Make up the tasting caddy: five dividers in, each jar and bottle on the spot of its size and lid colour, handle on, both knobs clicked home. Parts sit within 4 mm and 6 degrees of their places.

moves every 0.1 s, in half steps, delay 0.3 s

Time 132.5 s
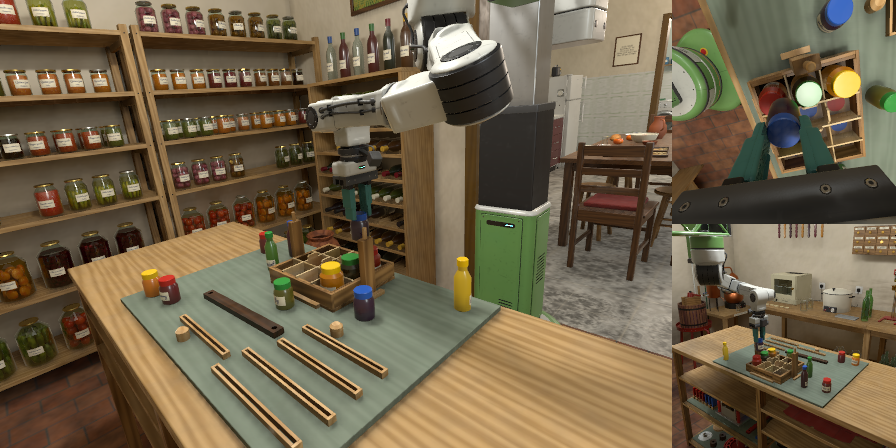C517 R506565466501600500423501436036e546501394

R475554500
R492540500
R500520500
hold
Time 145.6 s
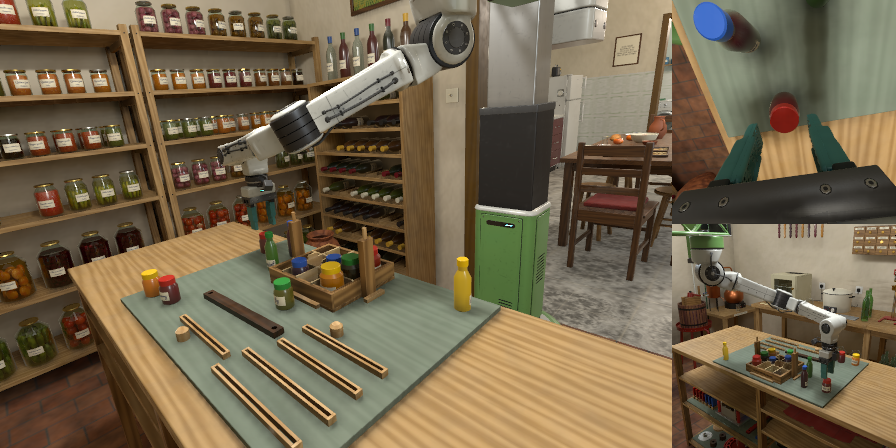C517 R439589533500600500427500432053e482513465

hold
hold
R500498500500500500460
R500500500500500500460
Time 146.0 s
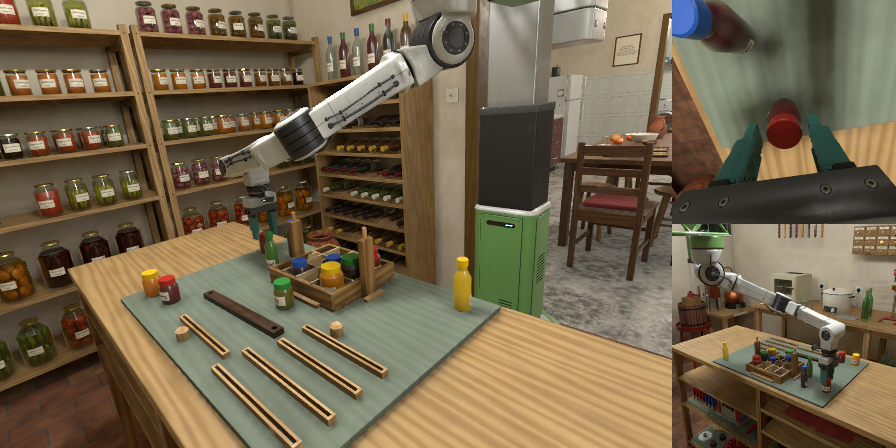C517 R439595533500600500426500433053e483515466

R500500500500500500460
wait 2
R502498500500500500460
R500498500500500500463
hold
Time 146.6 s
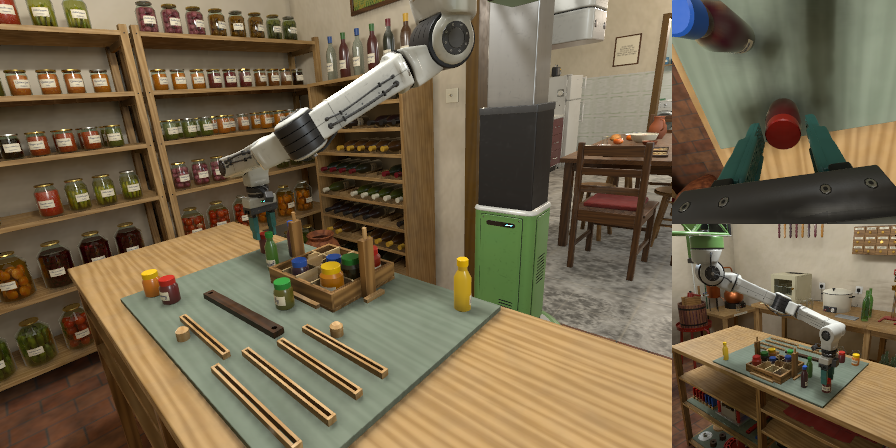C517 R439595533500600500426500433040e483515466

R500496502
R502480501
R502456500
R509426496e488464474
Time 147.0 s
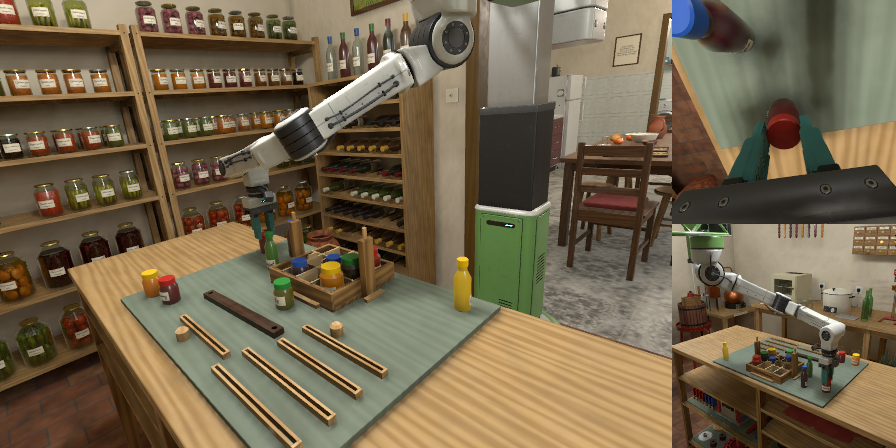C517 R439595533500600500426500433036e483515466

R521404493e487454464
R538398489e493456454
R554404483e500462449
R570418475e507470443
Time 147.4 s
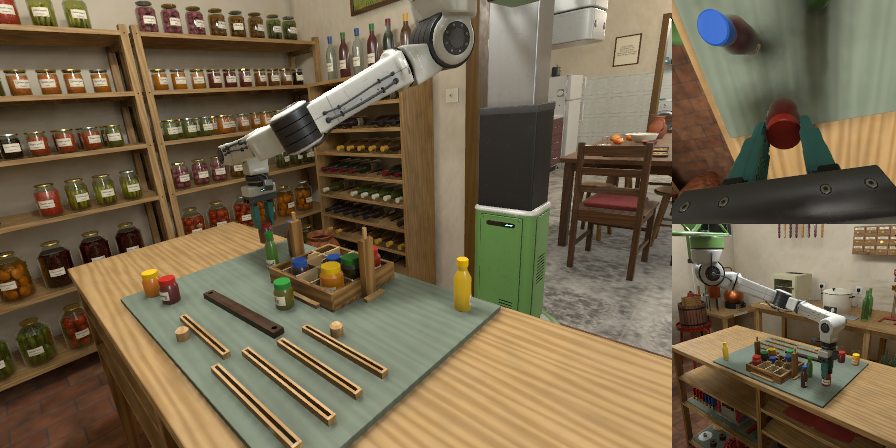C517 R441581533500600500426500433036e481509461

R582432464e516480437
R589448452e524488430
R589460442e532494427
R586474430e540498420
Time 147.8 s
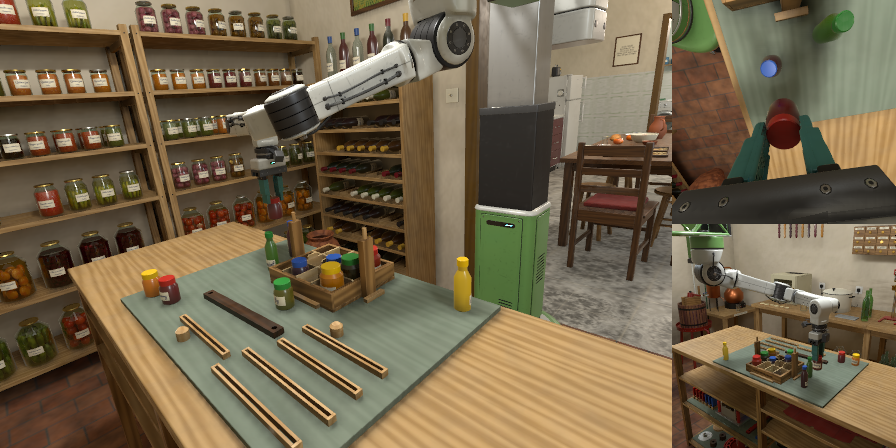C517 R455563527500600500426500433036e483502449

R580482421e549500414
R569488409e560498409
R559494402e572498407
R547500396e584496406
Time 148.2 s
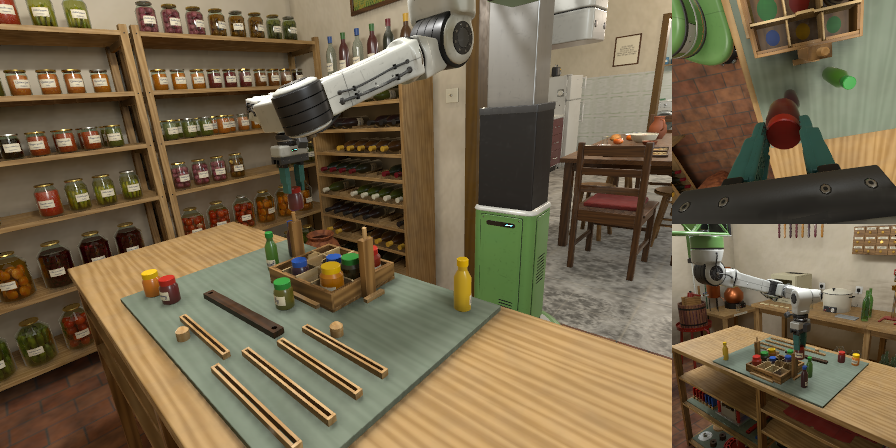C517 R473557513499600501426500433036e491501432

R536508395e592494410
R523530400e593500424
R514556412e588512440
R506576439e566528468
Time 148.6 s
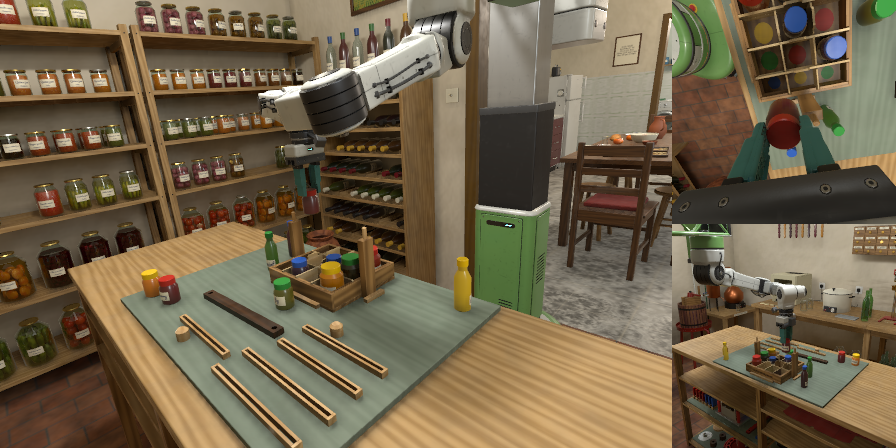C517 R483557492500600501426500433036e508501413

R504584464e544536487
R503570485e522530499
R501548496
R500522500
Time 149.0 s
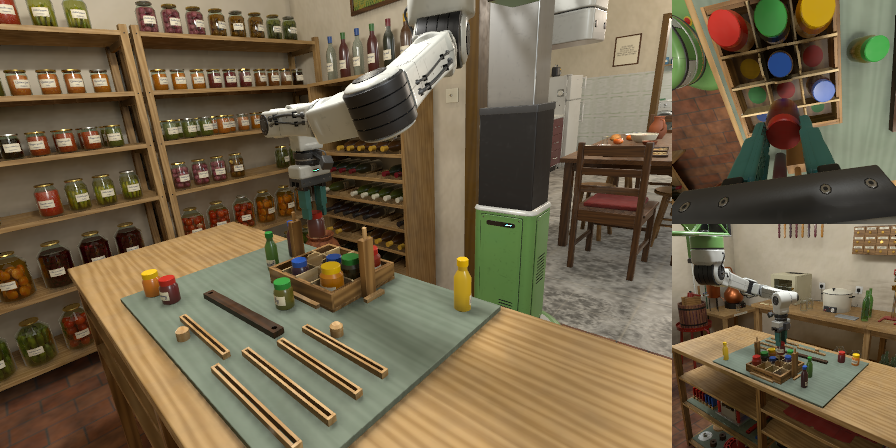C517 R485572478500600501426501433036e523506405

R500506500
hold
hold
R499504502500500502500
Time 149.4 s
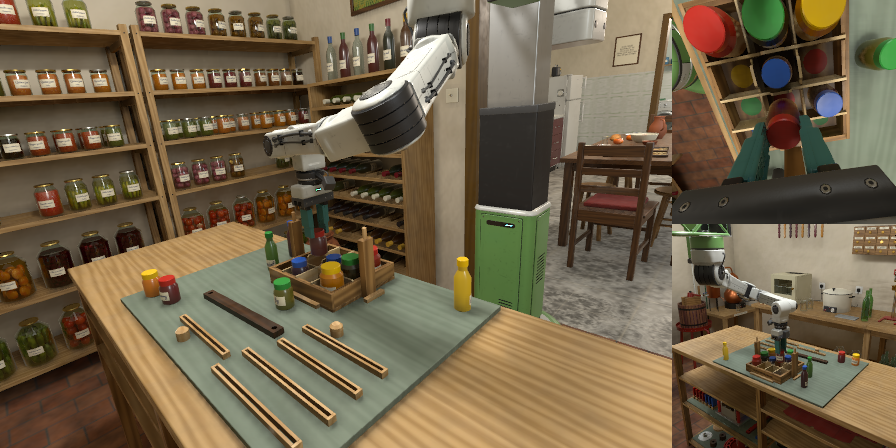C517 R485578477500600500426500433036e524509405

R499512502
R498524500
R500534500
R500540500
R500540500
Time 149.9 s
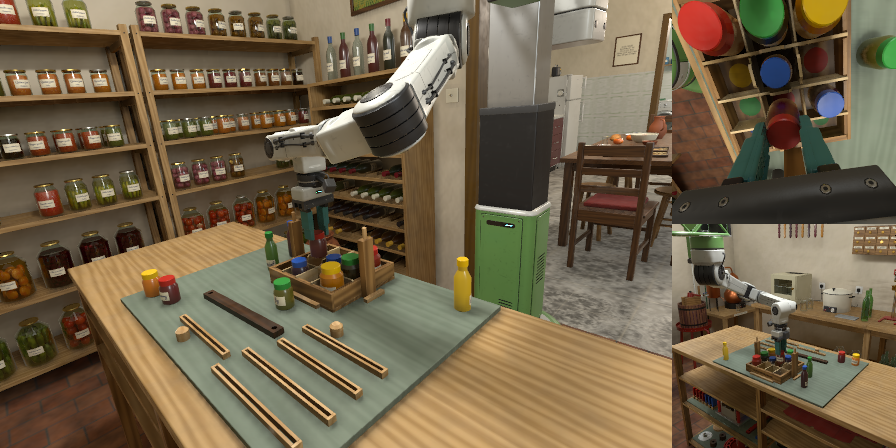C517 R485581477499600501426500433036e525510406

R500534500
R500526500
R500518500
R500514500
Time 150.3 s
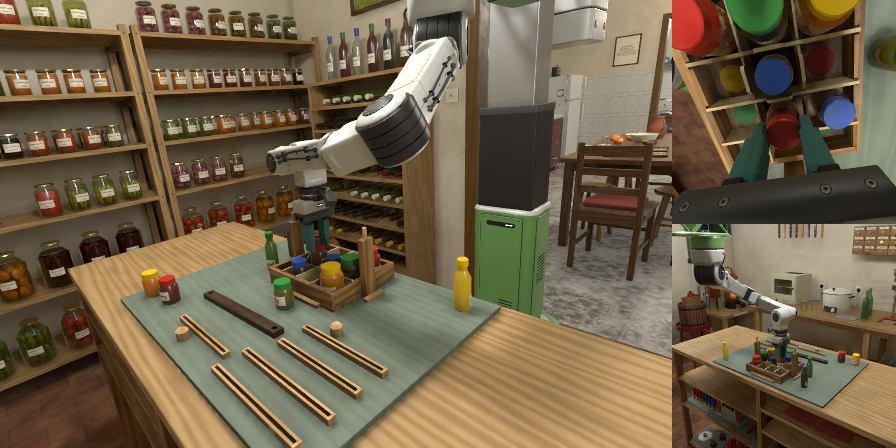C517 R485590477499600500426500433036e526514407

hold
R500502500498500500510
R500502500500500500509
hold
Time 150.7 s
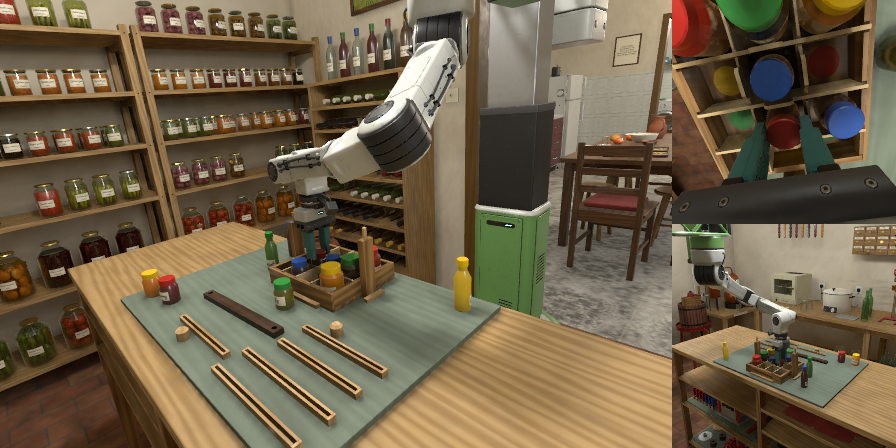C517 R485593477499600500426500433036e526516408

hold
hold
hold
hold
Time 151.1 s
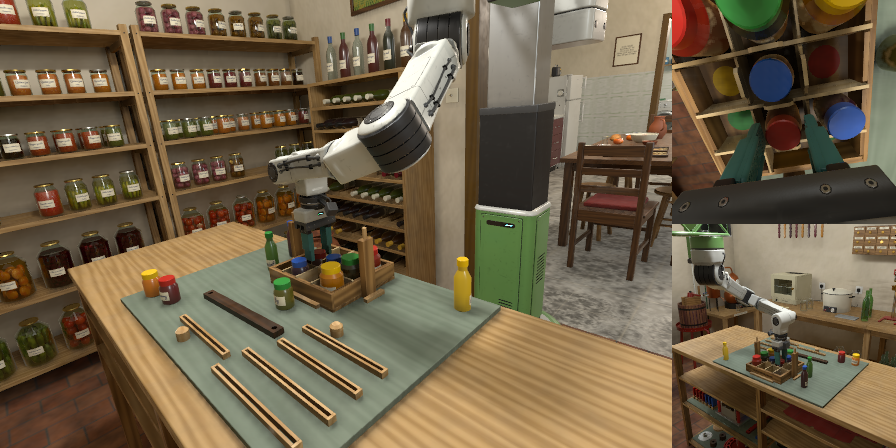C517 R485593477499600500426500433045e526516408

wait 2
R502480500
R500460498e494476491
R489444482498510500500e493456481
R479442464500522500508e496444476
R470454443500540500500
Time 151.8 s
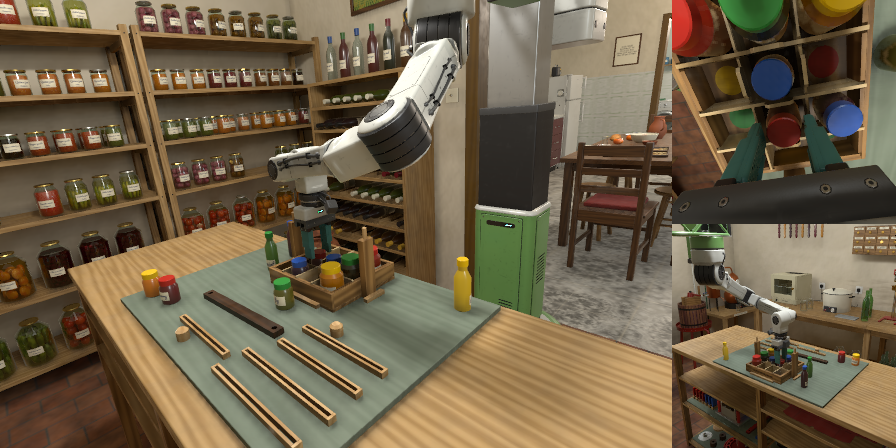C517 R485589477499600500426500433045e526514407

R463472433500558500500
R463486433500566500500
R466494436500568500500
R467500438498568500500
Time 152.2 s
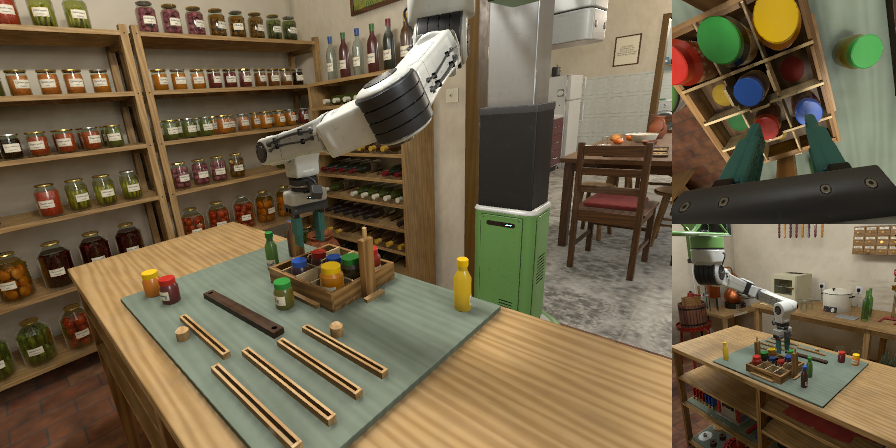C517 R479580466499600500410499456053e526502401

R464506437498568500500
R463516433500564500500
R466526434500554500500e501492498
R474530453500534500500e500502500
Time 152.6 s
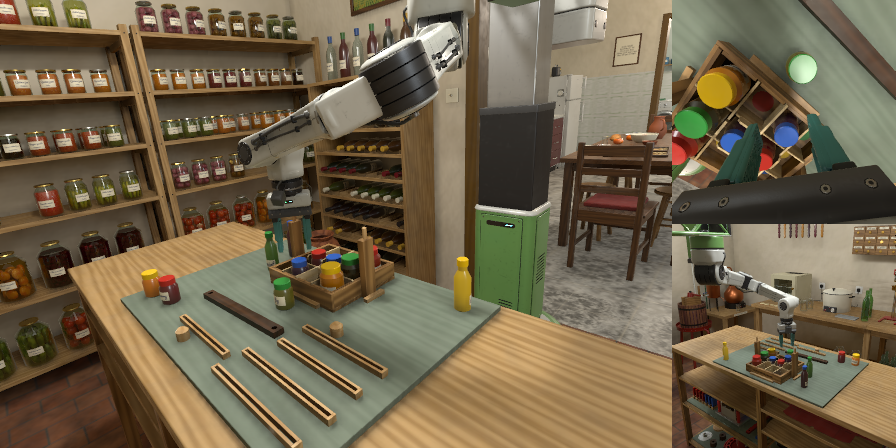C517 R471580453499600500400499504053e528494399

R486530477e495512505
R496520493
hold
hold
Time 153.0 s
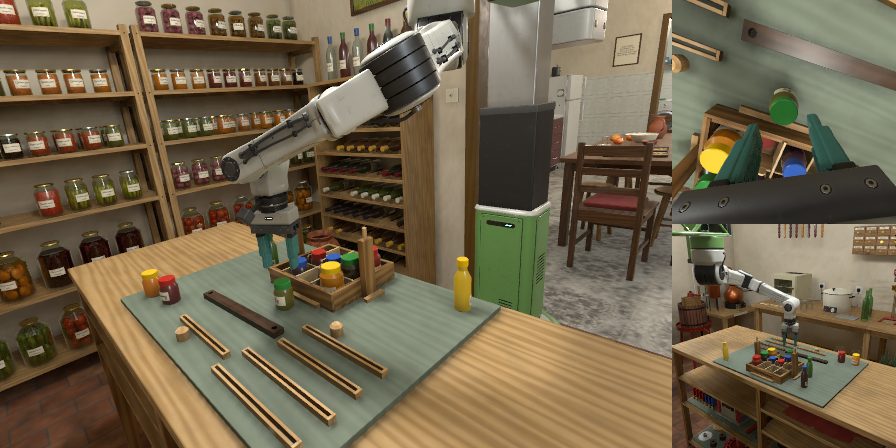C517 R466586443500600500405500530053e528495399

hold
R500516498498502500500
R500532498
R500540498
R500534500500500500460
